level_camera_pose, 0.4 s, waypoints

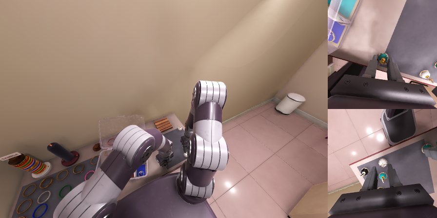R 156 692 327, 3 99 -13, -97 -1 -25, 30. L 4 733 260, -1 100 -1, 81 1 59, 30. Base. Camera 1617, 0 70 72, 100 0 0
R539673332503599487403499475030 L501683315499600499581501559030 B500500500

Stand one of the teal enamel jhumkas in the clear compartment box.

L501683315499600500581501559000
